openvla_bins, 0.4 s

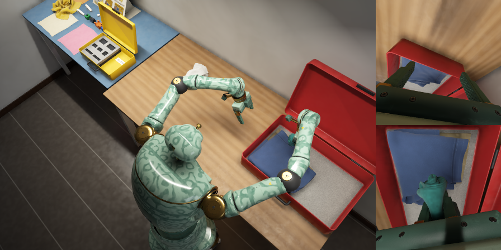R 541 85 1442, 8 52 85, 54 -74 40, 18. L 311 -56 1546, 40 64 66, 54 -74 39, 99. Base. Camera 1533, -9 -51 -86

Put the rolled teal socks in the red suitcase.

128 128 128 128 128 128 24 128 128 128 128 128 128 228 129 123 125
